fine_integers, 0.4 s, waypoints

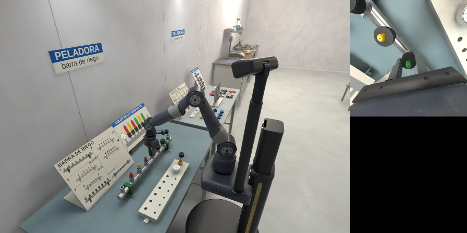R 515 136 107, 1 1 -100, -92 39 -1, 35. Base. Camera -69 986 925, 38 -80 -47, -90 -43 -1
51549,13574,10738,-17355,26068,-5,3538,0,0,0

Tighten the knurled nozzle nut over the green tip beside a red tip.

51549,13580,10766,-16471,26659,-25,2591,1,4,2
